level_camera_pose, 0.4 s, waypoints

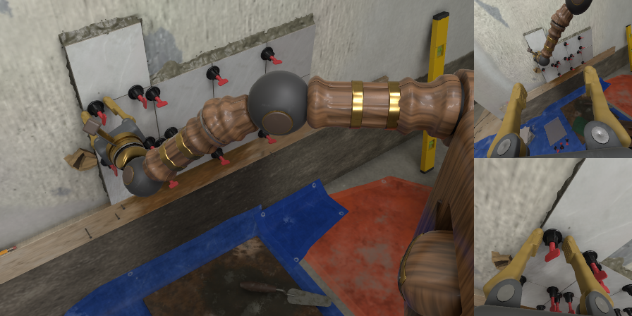R -281 650 765, -54 0 84, 80 -31 51, 36. L -24 579 255, -20 7 98, 98 7 19, 100. Camera 1373, 0 72 70, 100 0 0
R430662441446500584580469551036 L494645314480507598598507519100

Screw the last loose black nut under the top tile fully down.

R430662441446501584580470551027
